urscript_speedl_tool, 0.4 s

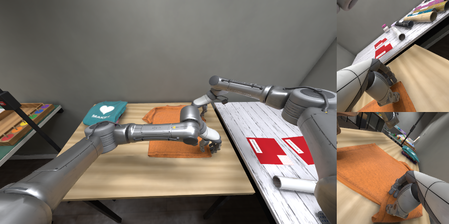R 184 525 575, 0 100 0, -100 0 -3, 27, tips 15 29 135, 25 72 135, 6 72 135, -11 73 131. L 192 525 331, 0 100 0, -100 0 -3, 26, tips 15 -29 135, 25 -72 135, 6 -72 135, -11 -72 131. Base. Camera 560, 0 65 76, 100 0 0

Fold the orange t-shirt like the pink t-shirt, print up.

speedl(in_tool([-0.002, -0.004, 0.035, 0.00, 0.00, 0.00]), a=5) # right
rq_move(190) # right
set_thumb([0.000, 0.000, 0.000]) # right
set_index([0.000, 0.000, 0.000]) # right
set_middle([0.000, 0.000, 0.000]) # right
set_ring([0.000, 0.000, 0.000]) # right
speedl(in_tool([0.000, -0.002, 0.042, 0.00, 0.00, 0.00]), a=5) # left
rq_move(190) # left
set_thumb([0.000, 0.000, 0.000]) # left
set_index([0.000, 0.000, 0.000]) # left
set_middle([0.000, 0.000, 0.000]) # left
set_ring([0.000, 0.000, 0.000]) # left
set_base([0.000, 0.000, 0.000])
